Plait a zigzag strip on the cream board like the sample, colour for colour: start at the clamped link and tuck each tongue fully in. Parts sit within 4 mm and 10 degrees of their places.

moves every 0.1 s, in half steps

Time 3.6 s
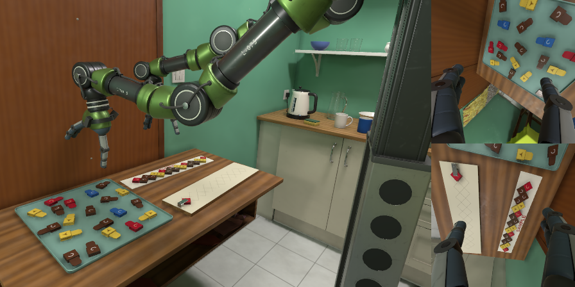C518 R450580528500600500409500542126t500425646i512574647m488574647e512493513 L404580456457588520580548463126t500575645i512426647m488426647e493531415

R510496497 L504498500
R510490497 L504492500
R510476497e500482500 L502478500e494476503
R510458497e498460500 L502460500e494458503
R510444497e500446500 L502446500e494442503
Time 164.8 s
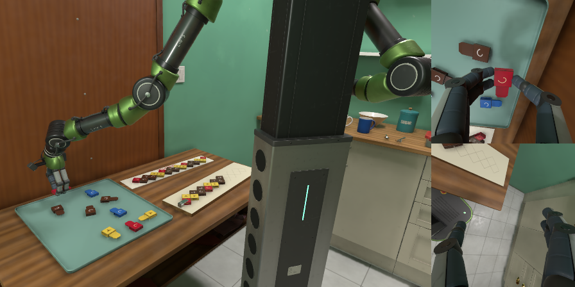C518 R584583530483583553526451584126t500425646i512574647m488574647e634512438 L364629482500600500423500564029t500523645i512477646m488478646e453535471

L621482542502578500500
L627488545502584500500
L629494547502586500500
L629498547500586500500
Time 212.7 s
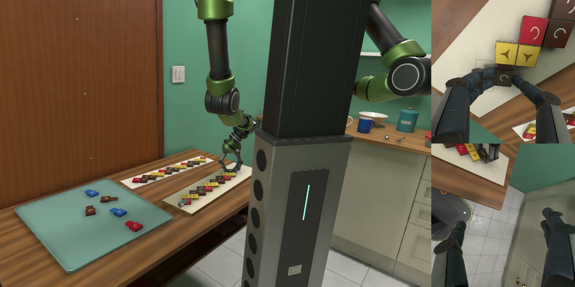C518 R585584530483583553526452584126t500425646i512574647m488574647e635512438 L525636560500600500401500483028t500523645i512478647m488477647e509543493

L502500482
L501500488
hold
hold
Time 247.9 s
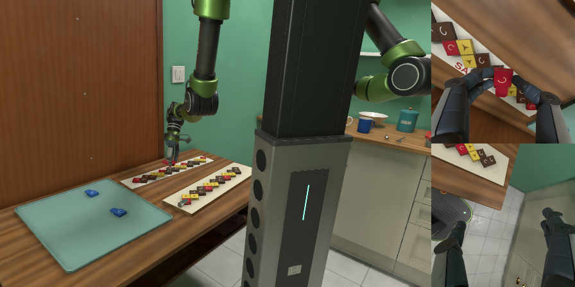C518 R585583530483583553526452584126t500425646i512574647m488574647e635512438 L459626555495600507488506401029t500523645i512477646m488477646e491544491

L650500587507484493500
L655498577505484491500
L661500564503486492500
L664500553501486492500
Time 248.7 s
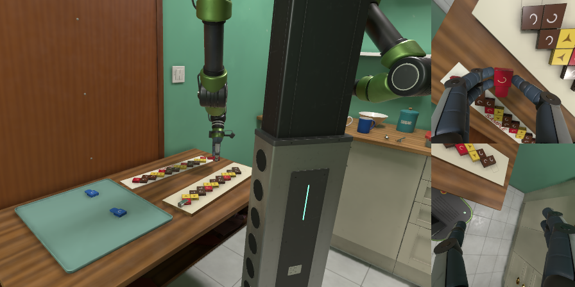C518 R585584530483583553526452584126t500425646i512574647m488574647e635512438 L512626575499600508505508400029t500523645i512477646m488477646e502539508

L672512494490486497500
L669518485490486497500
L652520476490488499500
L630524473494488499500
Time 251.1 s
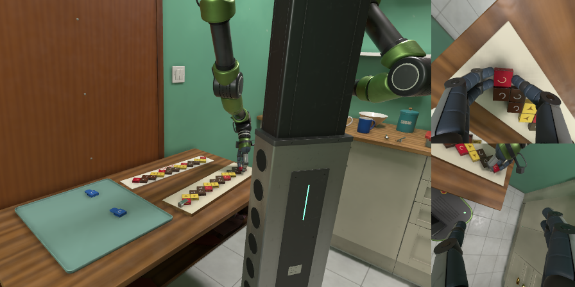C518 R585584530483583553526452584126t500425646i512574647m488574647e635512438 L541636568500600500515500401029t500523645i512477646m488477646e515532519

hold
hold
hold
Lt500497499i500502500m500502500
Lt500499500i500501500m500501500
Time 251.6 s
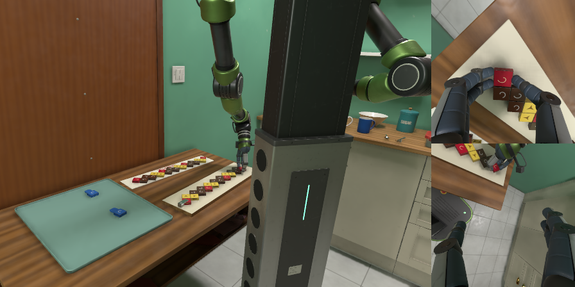C518 R585584530483583553526452584126t500425646i512574647m488574647e635512438 L541636568500600500515500401030t500524645i512476646m488476646e515532518

Lt500502500i500499500m500498500
Lt500503500i500497500m500497500
L498500498t500504500i500496500m500496500
hold
Lt500503500i500497500m500497500
Lm500497500
L500492498t500502500i500498500
L500478498i500499500
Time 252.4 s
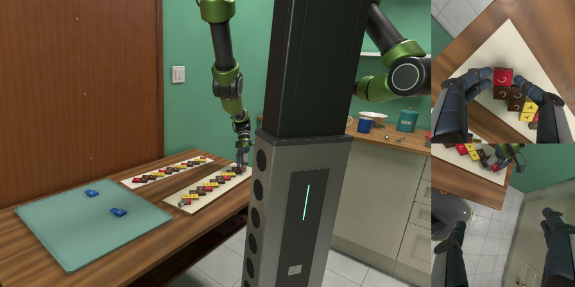C518 R585584530483583553526452584126t500425646i512574647m488574647e635512438 L540636568500600500515500401039t500528645i512472646m488472646e515532518

L500464498t500509500i500491500m500492500
L500456498i500492500
L502450498504500498500
L502444498508500497500
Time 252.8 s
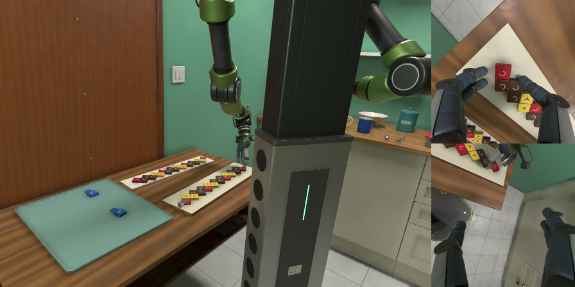C518 R585584530483583553526452584126t500425646i512574647m488574647e635512438 L541629568501600501515501401054t500536645i512465646m488465646e513535512

L506440499516500494500
L508438499521500490500
L524444500519500490500
L547454503509500493500
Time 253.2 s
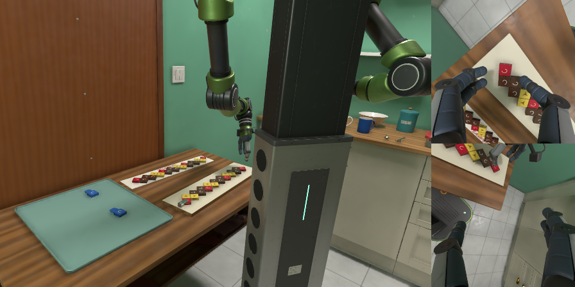C518 R585584530483583553526452584126t500425646i512574647m488574647e635512438 L543619569505599511516510402055t500536645i512465646m488465646e509540502

L559468508498500500500
L553484509484500506500
L533494507481500510500
L517498504481500508500
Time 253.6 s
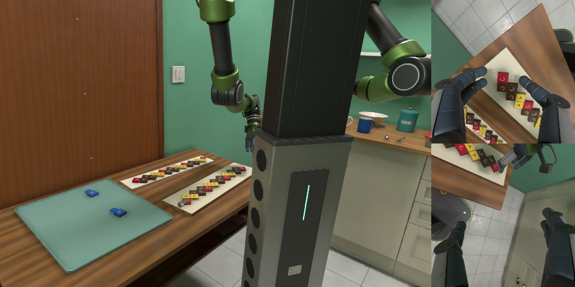C518 R585584530483583553526452584126t500425646i512574647m488574647e635512438 L551616570502600504515504401055t500536645i512465646m488465646e514538507

L506498501488500505500
hold
L498498496498500502500
hold
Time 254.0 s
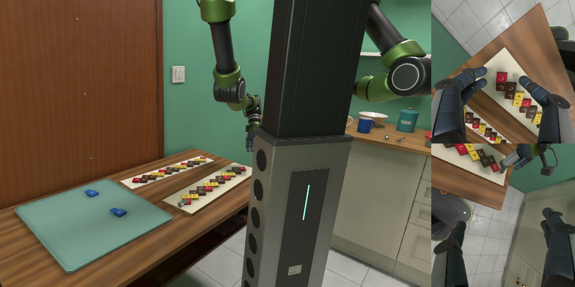C518 R585584530483583553526452584126t500425646i512574647m488574647e635512438 L551616570500600500515500401055t500536645i512465646m488465646e516535511

hold
hold
L500500500
hold
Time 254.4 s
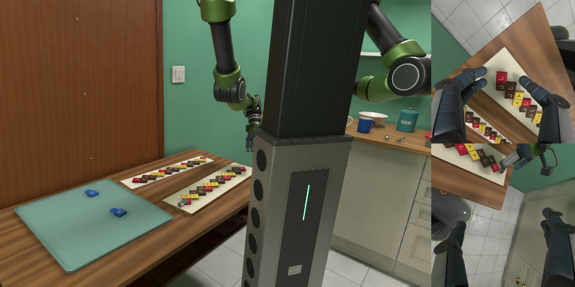C518 R585584530483583553526452584126t500425646i512574647m488574647e635512438 L552616570500600500515500401055t500536645i512465646m488465646e516535512

hold
hold
hold
hold
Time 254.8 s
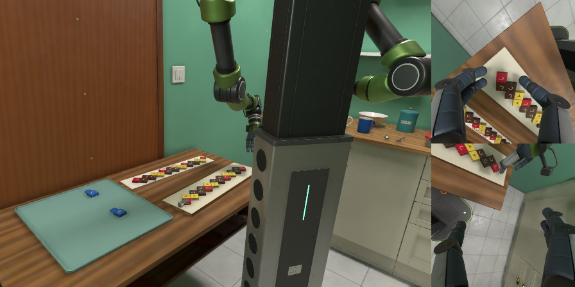C518 R585584530483583553526452584126t500425646i512574647m488574647e635512438 L552616570500600500515500401055t500536645i512465646m488465646e516535512

hold
hold
hold
hold
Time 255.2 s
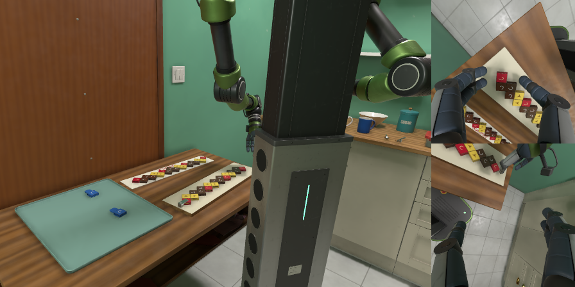C518 R585584530483583553526452584126t500425646i512574647m488574647e635512438 L552616570500600500515500401055t500536645i512465646m488465646e516535512

done
